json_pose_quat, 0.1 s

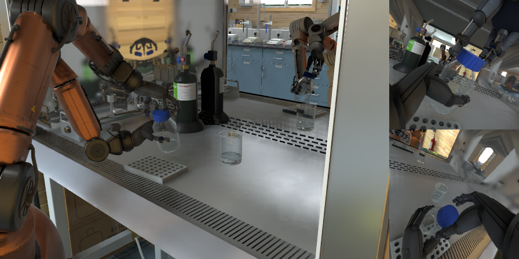R 560 36 183, 34 11 -94, 60 -79 13, 76, tips 12 -6 104, 19 83 105, 5 83 105, -8 34 54. L 586 35 116, 51 -86 -9, -82 -45 -35, 55, tips 14 -6 104, 17 -73 105, 3 -73 106, -11 -74 102. Camera -122 -777 475, 67 67 -31, 70 -71 -1
{"right": {"position": [0.560, 0.036, 0.183], "rotation": [0.005, 0.929, 0.324, 0.179], "gripper": 0.076, "thumb": [0.012, -0.006, 0.104], "index": [0.019, 0.083, 0.105], "middle": [0.005, 0.083, 0.105], "ring": [-0.008, 0.034, 0.054]}, "left": {"position": [0.586, 0.035, 0.116], "rotation": [0.225, 0.568, -0.473, 0.634], "gripper": 0.055, "thumb": [0.014, -0.006, 0.104], "index": [0.017, -0.073, 0.105], "middle": [0.003, -0.073, 0.106], "ring": [-0.011, -0.074, 0.102]}}

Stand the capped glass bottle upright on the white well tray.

{"right": {"position": [0.536, 0.028, 0.200], "rotation": [0.004, 0.929, 0.324, 0.179], "thumb": [0.012, -0.005, 0.104], "index": [0.019, 0.084, 0.105], "ring": [-0.008, 0.034, 0.055]}, "left": {"position": [0.574, 0.041, 0.109], "rotation": [0.268, 0.583, -0.472, 0.604], "gripper": 0.039, "thumb": [0.016, -0.040, 0.098], "index": [0.017, -0.056, 0.104], "middle": [0.003, -0.061, 0.104], "ring": [-0.011, -0.071, 0.102]}}
